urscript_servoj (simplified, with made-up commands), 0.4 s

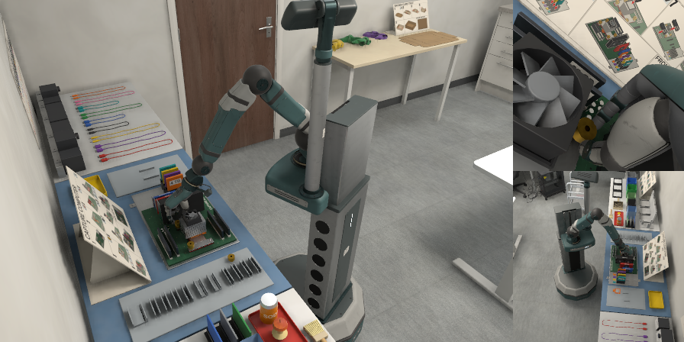R joints -59 33 116 -7 0, 324 476 54, 0 0 -100, 51 86 0, 6, tips 14 34 124, 15 66 126, 7 43 74. Torso joints 602. Base. Camera -609 1209 1064, 50 -65 -57, -79 -61 -1
servoj([-1.0373, 0.5798, 2.0297, -0.1183, 0.0005])
rq_move(240)
set_thumb([0.014, 0.034, 0.124])
set_index([0.015, 0.066, 0.126])
set_middle([0.007, 0.043, 0.074])
set_torso([0.602])
set_base([0.000, 0.000, 0.0000])

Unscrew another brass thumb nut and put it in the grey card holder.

servoj([-1.0688, 0.5978, 1.9938, -0.0937, -0.0001])
rq_move(241)
set_thumb([0.015, 0.032, 0.124])
set_index([0.015, 0.060, 0.124])
set_middle([0.006, 0.043, 0.075])
set_base([0.000, 0.000, 0.0006])
